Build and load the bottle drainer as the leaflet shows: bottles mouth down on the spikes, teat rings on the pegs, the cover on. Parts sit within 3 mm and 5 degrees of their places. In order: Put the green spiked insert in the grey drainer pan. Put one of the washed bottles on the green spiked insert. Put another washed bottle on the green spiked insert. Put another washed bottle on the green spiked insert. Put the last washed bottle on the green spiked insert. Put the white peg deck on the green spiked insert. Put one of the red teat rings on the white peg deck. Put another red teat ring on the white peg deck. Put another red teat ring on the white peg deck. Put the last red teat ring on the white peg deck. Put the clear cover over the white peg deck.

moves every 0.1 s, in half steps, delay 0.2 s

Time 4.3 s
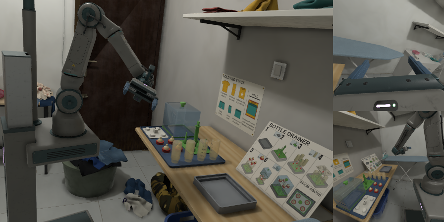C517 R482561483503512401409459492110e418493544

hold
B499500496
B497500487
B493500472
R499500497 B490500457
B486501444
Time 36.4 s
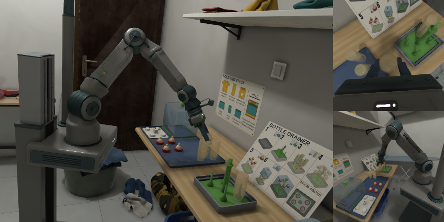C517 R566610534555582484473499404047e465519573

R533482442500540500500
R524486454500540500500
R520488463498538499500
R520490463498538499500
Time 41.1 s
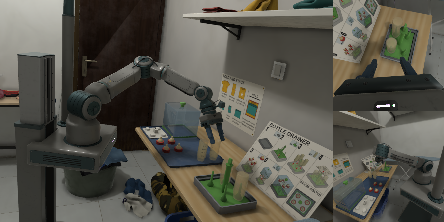C517 R572610527542582461432499427065e472544590

R488510545500460500500
R486514548501460498500
R483516551501462498500
R481518557500462500500
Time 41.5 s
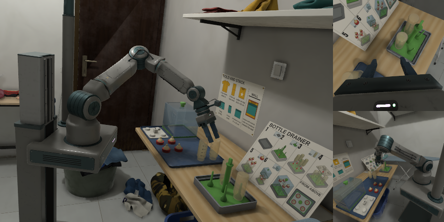C517 R570612536552581473455499411065e466531586

R479520561500460500500
R477520560503460499500
R478520558503460499500
R478520558502460501500e508444408
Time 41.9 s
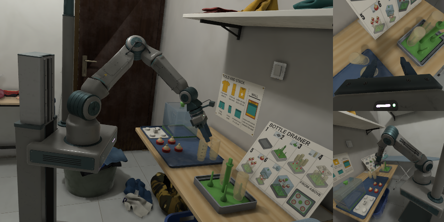C517 R566616547557581488480499402065e462519576

R480518559500460500500
R479516556501462498500
R481514546503470499500e532470381
R485508537502476501500e532482392
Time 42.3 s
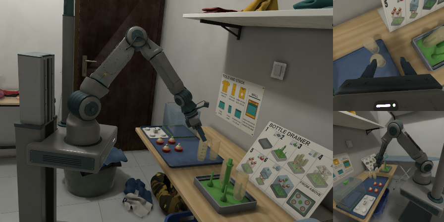C517 R561620559559581503507499400065e466510556

R489506532500480500500
R493504523500486500500e516498452
Re507502479
Re501500492
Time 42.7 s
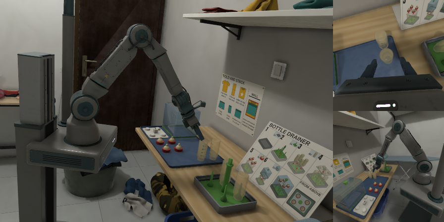C517 R559621565558581511520498402065e470507540

Re500500500
Re500500500
Re500500500
Re500500500
R506508500
R518524503503500499500
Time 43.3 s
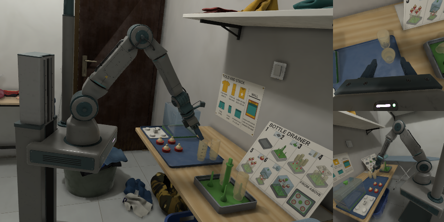C517 R559621565558581511521499402065e471507539

R528536505
R533542505
R527536507
R522528505
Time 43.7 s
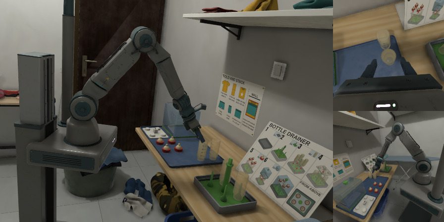C517 R563626565558580512520500402065e479512534

R514518504
hold
hold
hold
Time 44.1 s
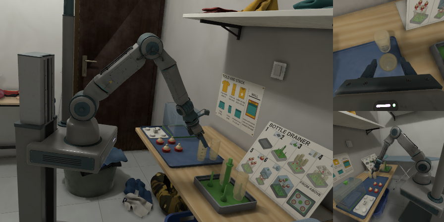C517 R566632566558580512521500402065e484516534

hold
hold
R500500500500500500475
hold
hold
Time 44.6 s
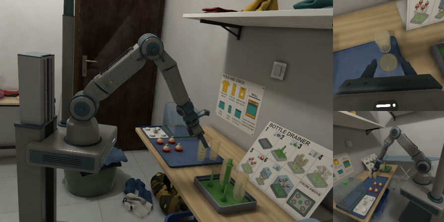C517 R566632566558580512521500402054e484516533

hold
hold
R501500498500500500491
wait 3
R499470493
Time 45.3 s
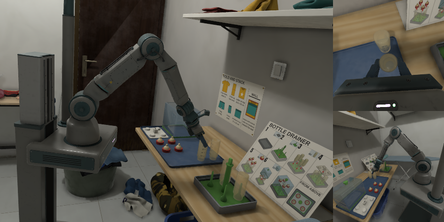C517 R567632566558580512521500402047e484516533

R496442479
R494422452
R490430424501498498500
R491444401500494500500
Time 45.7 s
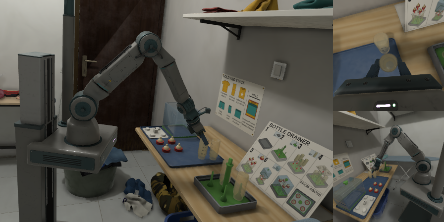C517 R566624563558580512521500402047e475510539

R487462386500490500500
R486470388500488500500
R486474388500490500500
R486474388502492501500
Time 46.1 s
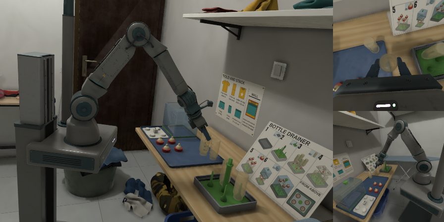C517 R564613541558580515526500404047e468504529

R486476388502494501500
R487476386500494500500
R489474387500492500500
R488474389500490500500
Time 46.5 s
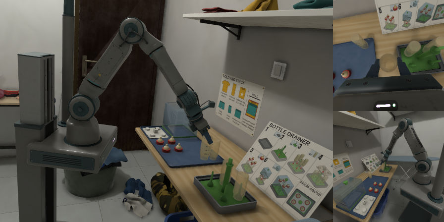C517 R561609521557580518531500405047e465502521

R492476388500488500500
R506484388500490500500
R527492390500492500500
R554504406
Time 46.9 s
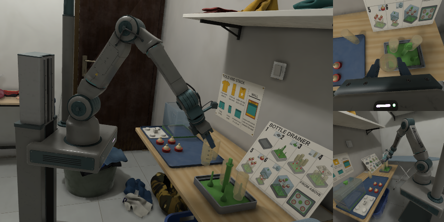C517 R560604498555580522538500407047e465503513

R575514423500496500500
R584522448
R574522468
R545514486
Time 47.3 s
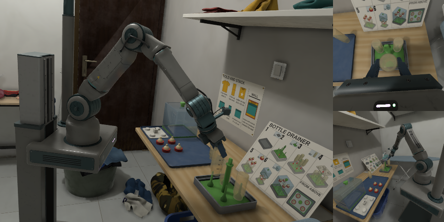C517 R571605480554581525541500409047e479513505

hold
R502498501
hold
hold
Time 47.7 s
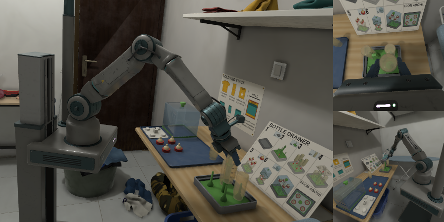C517 R579607477554580524541500409047e483517504

R500518496
R498540490
R496562488
R499570493499500502500
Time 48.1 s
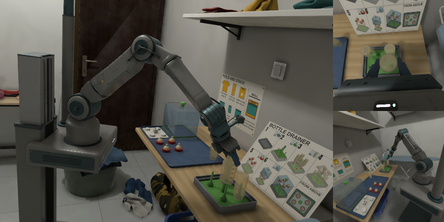C517 R579611477554580524541500409047e484519503

R497564497
R499552502500500500500
R499530502
hold
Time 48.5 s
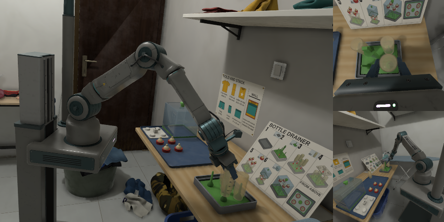C517 R579624476553581524541500409047e488524499

hold
hold
R498506499
R496512498
R496516498
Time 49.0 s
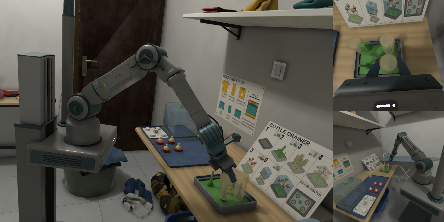C517 R579625476554581524541500409047e489525499

R498514499
R499510502
hold
hold
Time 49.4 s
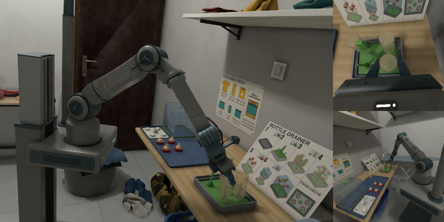C517 R578628476554581524541500409047e489526498

R500500500499500502520
hold
hold
hold
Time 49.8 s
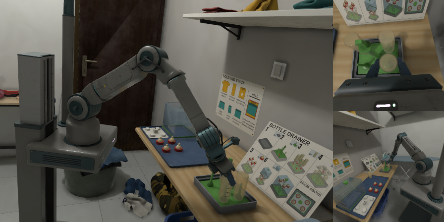C517 R578628476553581524541500409067e490526498

hold
hold
R483474493
R467448486
R448420485
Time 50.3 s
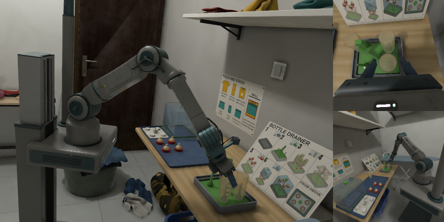C517 R578627475553581524541500409067e489525498

R444414498
R453426535500500500500
R470450576500502500500
R492482603500506500500
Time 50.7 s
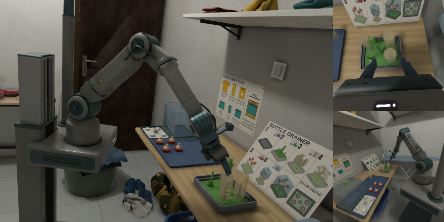C517 R567611475554581524541500409067e477513502

R505504613500508500500
R513516614500508500500
R515518615498506499500
R515516615498506499500
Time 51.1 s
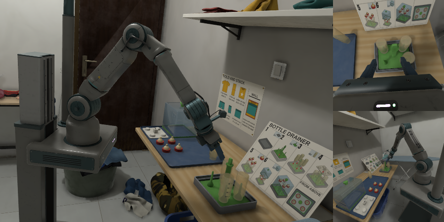C517 R567610497555581521536500407067e473508512

R513516614500506500500
R513516614500506500500
R514518612500506500500
R513518614500506500500
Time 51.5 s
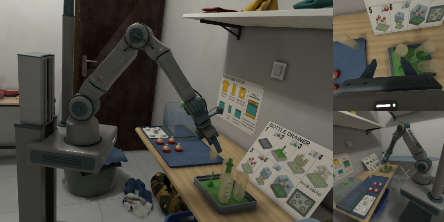C517 R570614520556581519532499405067e473507522

R514516612500508500500
R515516615498508499500
R515518615498506499500
R514518612498506499500
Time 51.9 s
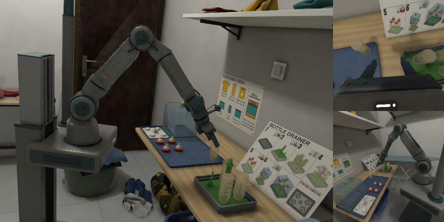C517 R572617543557580516527499404067e475510534

R514516608500506500500
R513514599501506498500
R511512583499506497500
R506508548
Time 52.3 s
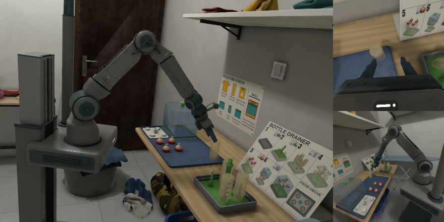C517 R575620566558580514524499403067e476515553

hold
hold
hold
R499500502
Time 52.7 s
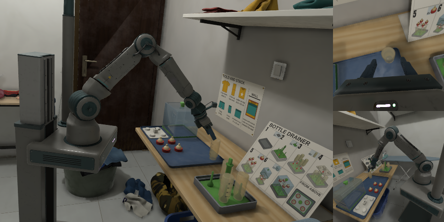C517 R576621572559580512522498402067e475518560

R507508503501500503500
R522522505
R533536509
R537542509
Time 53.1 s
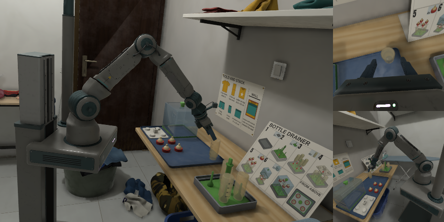C517 R577623572558580513522499402067e476520561

R532538507502500501500
R522528505
R512516503
R504506500
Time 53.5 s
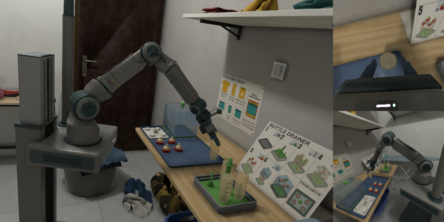C517 R584631574558581513522500402067e483527562

hold
hold
hold
R500500500500500500474
hold
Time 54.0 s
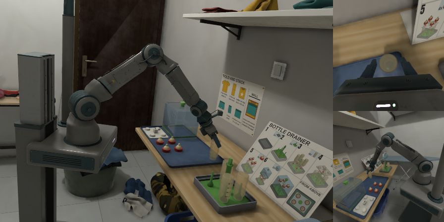C517 R584632574558581513522500402067e484528562

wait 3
R500500500500500500491
hold
hold
R498472495
R494444484
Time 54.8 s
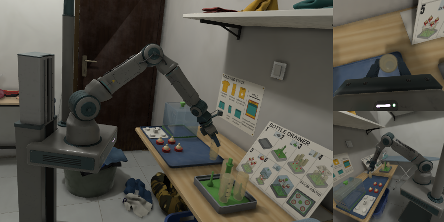C517 R584632574558581513522500402047e484528562

R486424462
R476430438500502500500
R474444422500512500500
R472458417500524500500
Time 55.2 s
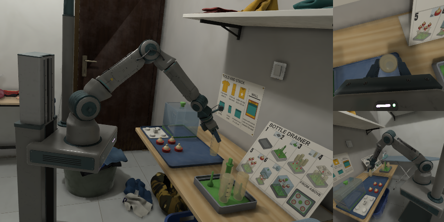C517 R582621569558580513522500403047e477520560

R469468413499526502500
R466470404497522501500
R465470397499520502500
R465470397500520500500
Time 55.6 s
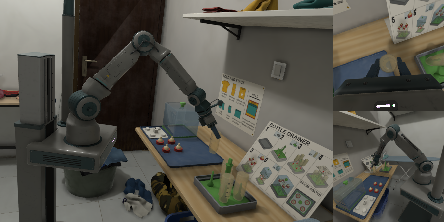C517 R577612552559581505508500400047e471513556

R466472399500524500500
R466474399499526502500
R470478401499526502500
R478484402499524502500
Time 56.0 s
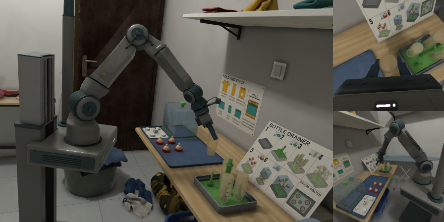C517 R570607531559581496493500400047e466508551

R489494396500518500500
R500506396500510500500
R512518410500506500500
R520524432
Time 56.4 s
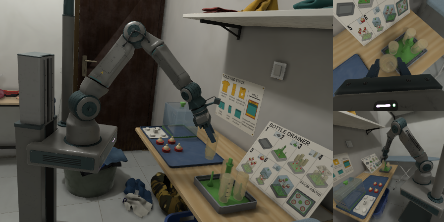C517 R566604511557581488479500402047e467507545

R515518463
hold
hold
hold
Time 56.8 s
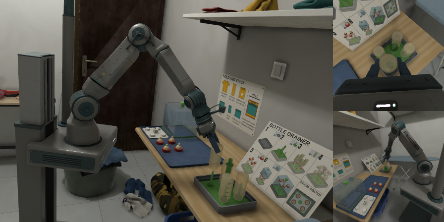C517 R569608499557581487477500403047e473509540

hold
R501520503500502500500
R501540503
R503562503
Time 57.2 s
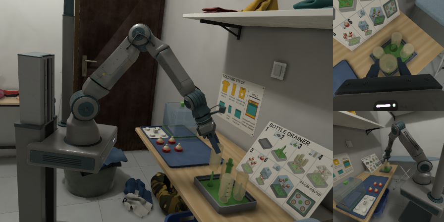C517 R569608499557581486477500403047e473509540

R502566501501500498500
R499562502
R498550499e522514468
R500528500e518516508
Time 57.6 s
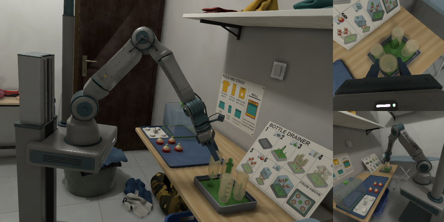C517 R570620499557581486476500403047e479512530

Re509510519
hold
hold
hold
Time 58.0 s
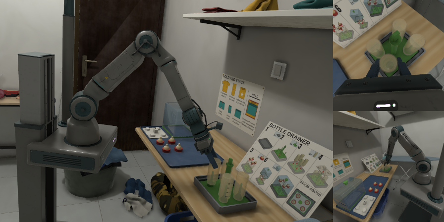C517 R569625500557581486476500403047e481514531

R497506501
R494512498498498499500
R496518498
R500516500
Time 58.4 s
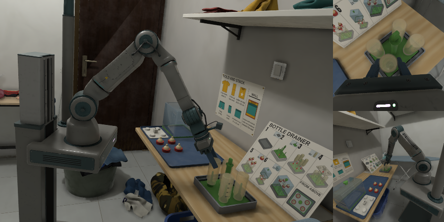C517 R569626499557581486476500403047e482515532

R500512500
hold
hold
R500500500500500500520
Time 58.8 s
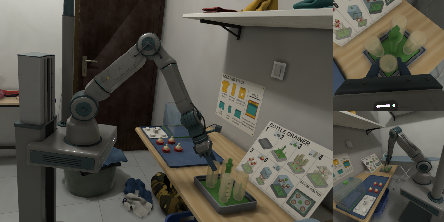C517 R569629499557581486477499403047e483517535

hold
hold
hold
hold
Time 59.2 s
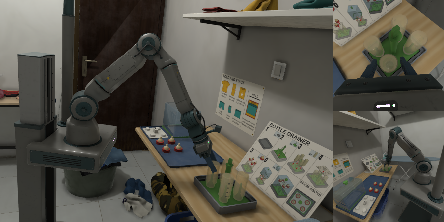C517 R569629499557581486477499403067e483517535

hold
R490472502
R480442507e449452466
R470418509e433446494
R466414514e432458539
R458426539e428464563
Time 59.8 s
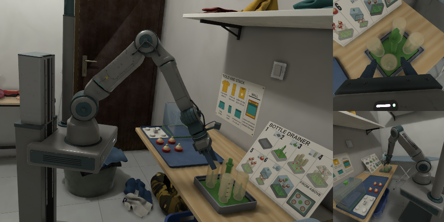C517 R566621500557581486477499403067e475509532

R448438558499500502500e422468567
R442464576499494502500e428470544
R446492588499486502500e440472510
R448514593500482500500e453476487
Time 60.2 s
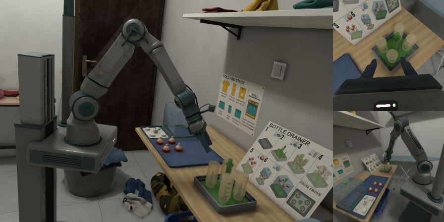C517 R557607508558580486478499403067e460502543

R449524596500484500500e465482481
R448526600500486500500e473486476
R447526601499486502500e481488473
R448526600502486501500e487492484
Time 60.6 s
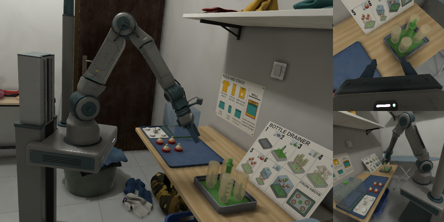C517 R547609527559580492488499401067e452498539

R448526600502486501500e494496500
R450528600500486500500e496502514
R448526598499486502500
R447528597499486502500
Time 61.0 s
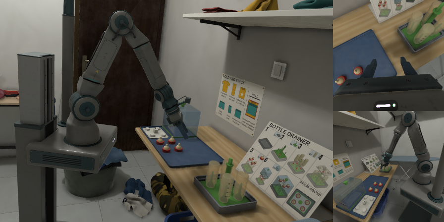C517 R535615550559580499499499400067e450497538

R448526600500486500500
R448526600500488500500
R450524600502488501500
R448526600502486501500
